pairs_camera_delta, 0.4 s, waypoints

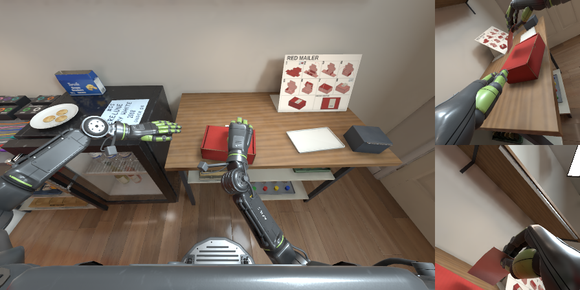R 67 -67 559, 12 -37 92, 7 -92 -38, 0, tips 15 45 123, 21 55 125, 4 56 125, -12 54 121, -28 53 110. L -237 0 616, 24 51 83, -83 54 -9, 30, tips 56 -104 74, 27 -144 97, 4 -154 102, -17 -145 97, -40 -123 85. Base. Head 0 50. Camera 1377, 0 -64 -77

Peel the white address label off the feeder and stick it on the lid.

R: position x=+2 y=+7 z=+9 thumb thumb_x=+1 thumb_y=+9 thumb_z=-4 index index_x=+0 index_y=-8 index_z=-3 middle middle_x=-1 middle_y=-4 middle_z=-2 ring ring_x=+0 ring_y=+0 ring_z=+0 little little_x=+0 little_y=+0 little_z=+0 | L: position x=+19 y=-7 z=+7 rotation rx=-0.5 ry=+2.6 rz=+3.0 grip=-1 thumb thumb_x=+0 thumb_y=+0 thumb_z=+0 index index_x=+0 index_y=+0 index_z=+0 middle middle_x=+1 middle_y=+1 middle_z=+1 ring ring_x=+0 ring_y=+0 ring_z=-1 little little_x=+1 little_y=+0 little_z=+1 | base forward=+0 left=+0 turn_left=+0.0
